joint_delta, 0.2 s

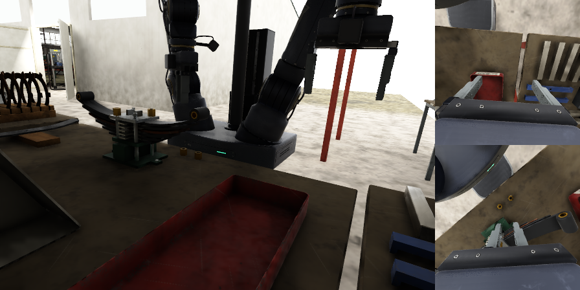R joints -56 25 -15 102 -9 67 78, 341 19 177, 0 1 -100, 52 85 1, 25. L joints 11 4 -10 88 -18 81 -19, 376 424 233, 0 0 -100, 0 100 0, 110. Torso joints 443. Base. Camera 914 484 258, -82 -49 -28, -53 85 5

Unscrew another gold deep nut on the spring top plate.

R549491455479493517518500
